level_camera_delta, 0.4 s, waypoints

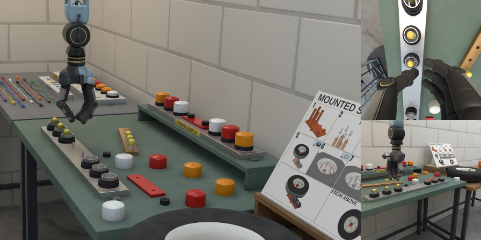R -331 487 1972, 1 100 0, 90 -1 43, 11, tips 0 -17 176, 30 14 178, 0 17 178, -30 15 178. Camera 1448, 1 24 97, 100 -5 0

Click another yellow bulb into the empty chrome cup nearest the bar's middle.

R657500542502500496521t500489500i500511500m500509500r500511500
